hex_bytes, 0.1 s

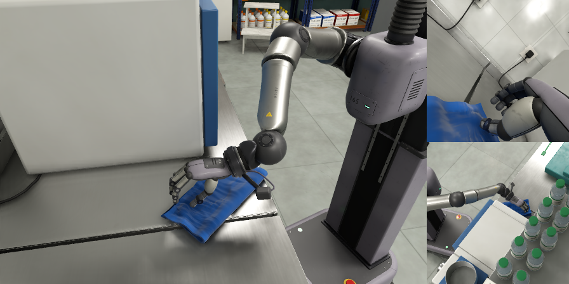R -60 490 462, -49 86 -14, -86 -50 -7, 25, tips 13 21 104, 18 59 105, 3 58 105, -11 56 102. Camera 1437, 0 60 80, 100 0 0

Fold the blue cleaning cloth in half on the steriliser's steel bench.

80F8287E4800800800B1F800800800800800800800800800800800800
